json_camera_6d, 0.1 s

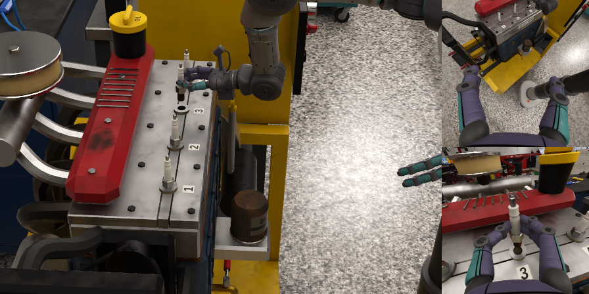R -74 -132 1409, -95 -3 31, 27 -57 78, 8, tips 0 -9 96, 8 9 97, -8 10 96. L 263 17 900, -50 18 85, 75 -39 53, 83, tips 0 50 96, 8 -49 97, -8 -49 97. Camera 789, 1 -81 -58
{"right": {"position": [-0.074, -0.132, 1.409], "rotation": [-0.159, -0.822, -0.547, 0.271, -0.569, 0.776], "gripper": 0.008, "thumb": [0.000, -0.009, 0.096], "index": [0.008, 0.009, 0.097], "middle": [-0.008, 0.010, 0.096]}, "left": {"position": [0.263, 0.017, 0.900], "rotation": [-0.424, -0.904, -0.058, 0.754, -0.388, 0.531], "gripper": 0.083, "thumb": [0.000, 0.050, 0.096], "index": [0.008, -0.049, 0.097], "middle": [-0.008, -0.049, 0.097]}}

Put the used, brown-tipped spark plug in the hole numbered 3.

{"right": {"position": [-0.074, -0.124, 1.415], "rotation": [-0.182, -0.826, -0.533, 0.271, -0.563, 0.781], "gripper": 0.000, "thumb": [0.000, 0.007, 0.087], "index": [0.008, -0.005, 0.091], "middle": [-0.008, -0.002, 0.092]}, "left": {"position": [0.264, 0.017, 0.900], "rotation": [-0.424, -0.904, -0.058, 0.754, -0.387, 0.531], "gripper": 0.083, "thumb": [0.000, 0.050, 0.096], "index": [0.008, -0.049, 0.097], "middle": [-0.008, -0.049, 0.097]}}
